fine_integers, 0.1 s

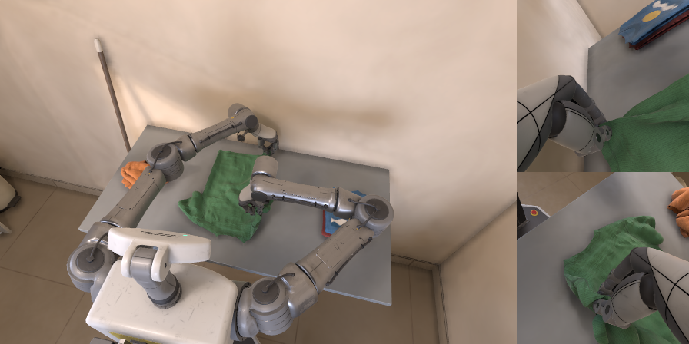R 471 -135 91, 3 -40 -91, -7 91 -41, 0, tips 18 49 132, 21 64 136, 6 60 135, -11 56 132. L 776 -116 83, 1 -4 -100, -19 98 -4, 0, tips 19 -51 130, 18 -64 136, 5 -57 133, -11 -55 132. Base. Camera -125 -241 1104, 61 11 -79, 19 -98 1
47078,-13541,9055,-1185,30554,-6482,0,1847,4881,13173,2061,6402,13590,608,6032,13476,-1104,5571,13153,77641,-11648,8255,-3011,31205,-587,0,1901,-5135,13035,1803,-6363,13576,524,-5689,13325,-1113,-5541,13156,0,0,0

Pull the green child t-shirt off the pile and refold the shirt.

47034,-14033,9136,-1193,30477,-6805,6,2147,7679,11668,2120,4092,12588,616,5138,13075,-1106,5644,13149,77693,-12036,8408,-3055,31181,-700,5,2090,-7475,11747,2121,-4109,12561,560,-5038,12996,-1115,-5600,13155,-2,-1,0
